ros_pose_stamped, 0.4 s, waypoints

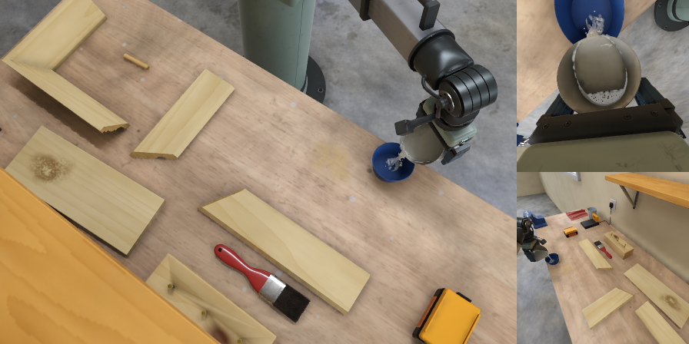R 658 -368 81, 9 15 -99, -87 50 0, 91. Camera 581 -843 862, -22 25 -94, 81 58 -4
pose: {position: {x: 0.6579, y: -0.3677, z: 0.0809}, orientation: {x: -0.498, y: 0.863, z: 0.042, w: 0.074}}
gripper: {position: 0.0915}

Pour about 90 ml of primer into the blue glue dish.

pose: {position: {x: 0.6576, y: -0.3681, z: 0.0828}, orientation: {x: -0.497, y: 0.861, z: 0.052, w: 0.093}}
gripper: {position: 0.0837}
